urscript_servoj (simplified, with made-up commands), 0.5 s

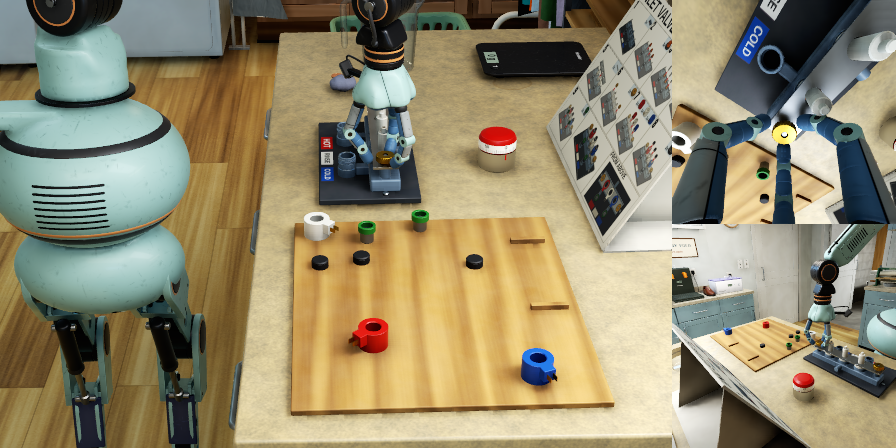R joints 113 41 97 9 45 -38, -224 -496 934, 0 -1 -100, 15 -99 1, 35, tips 0 -25 147, 21 13 146, -23 12 147. Torso joints 287. Base. Camera -1763 -421 1697, 87 0 -50, -1 -100 -2
servoj([1.9645, 0.7174, 1.6877, 0.1627, 0.7817, -0.6578])
rq_move(193)
set_thumb([0.000, -0.025, 0.147])
set_index([0.021, 0.013, 0.146])
set_middle([-0.023, 0.012, 0.147])
set_torso([0.287])
set_base([0.000, 0.000, 0.0000])

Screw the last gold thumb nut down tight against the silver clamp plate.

servoj([1.9642, 0.7174, 1.6878, 0.1615, 0.7822, -0.6532])
rq_move(213)
set_thumb([0.000, -0.018, 0.147])
set_index([0.016, 0.009, 0.146])
set_middle([-0.018, 0.010, 0.147])
